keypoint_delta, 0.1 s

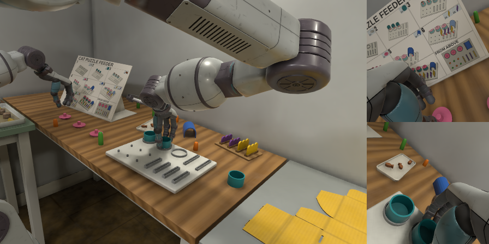R -42 424 912, 2 100 1, 40 -2 92, 46, tips 22 24 153, 33 90 155, 9 90 155. L -553 393 1182, 0 100 1, -42 1 -91, 22, tips 21 -37 153, 34 -79 155, 9 -80 155. Base. Camera 473, 3 35 94, 100 -8 0

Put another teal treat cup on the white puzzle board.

R500501500502500504498500496t500501500m500499500 L500500500502501505499501497t500500500i500500500m500500500 B500500500
